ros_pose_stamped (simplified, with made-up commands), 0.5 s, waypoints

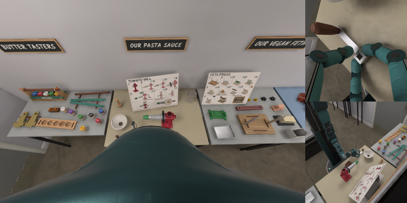R 295 181 21, 6 66 -75, -5 -74 -67, 19, tips 0 -14 152, 18 10 153, -16 9 153. Base. Camera 97 -2 901, 51 -1 -86, -2 -100 0
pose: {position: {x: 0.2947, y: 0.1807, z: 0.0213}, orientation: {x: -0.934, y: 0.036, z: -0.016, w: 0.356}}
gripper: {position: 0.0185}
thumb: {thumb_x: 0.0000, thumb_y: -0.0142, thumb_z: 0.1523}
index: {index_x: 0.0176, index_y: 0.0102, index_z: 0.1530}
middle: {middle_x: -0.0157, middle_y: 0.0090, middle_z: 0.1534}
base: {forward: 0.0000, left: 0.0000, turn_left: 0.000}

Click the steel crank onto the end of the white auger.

pose: {position: {x: 0.2949, y: 0.1807, z: 0.0214}, orientation: {x: -0.934, y: 0.036, z: -0.017, w: 0.356}}
gripper: {position: 0.0134}
thumb: {thumb_x: 0.0000, thumb_y: -0.0049, thumb_z: 0.1524}
index: {index_x: 0.0183, index_y: 0.0103, index_z: 0.1522}
middle: {middle_x: -0.0160, middle_y: 0.0093, middle_z: 0.1521}
